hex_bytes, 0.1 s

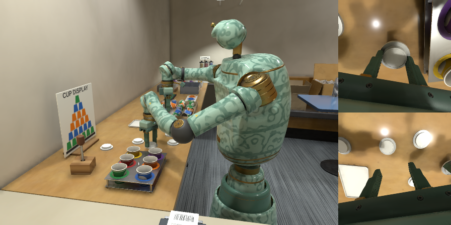R -11 348 1298, -1 100 0, 14 0 -99, 56. L -91 466 1087, -1 100 0, -56 0 -83, 48. Base. Camera 518, 0 28 96, 100 1 0

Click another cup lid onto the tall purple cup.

83B7BE8EC7FE80177F7CB8568837087FF7F280198F800800800
